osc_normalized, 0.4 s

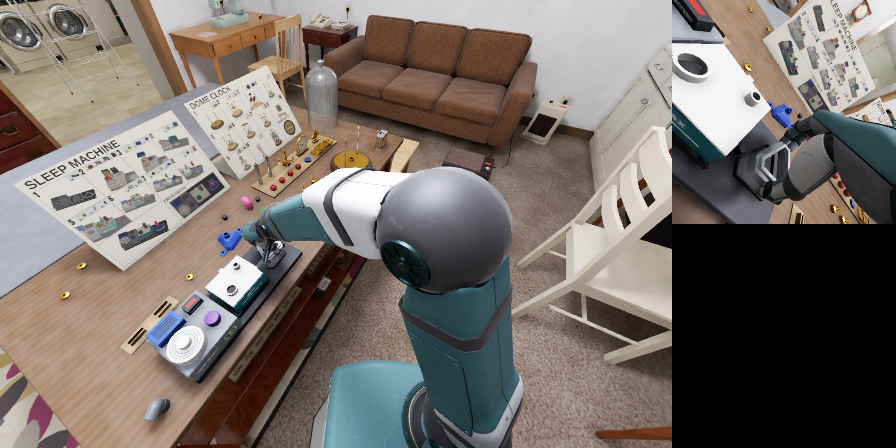R 405 423 67, 20 -9 -98, 39 92 0, 61, tips 15 8 125, 21 84 125, 4 84 125. Base. Head 7 50. Camera 17 182 653, 64 8 -76, 12 -99 0

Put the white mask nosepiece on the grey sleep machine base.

[0.001, 0.001, -0.012, 0.000, 0.000, 0.000, 0.04, 0.000, 0.000, 0.000, 0.000, 0.000, 0.000, 0.005, 0.006, -0.001, 0.000, 0.000, 0.000, 0.000, 0.000]
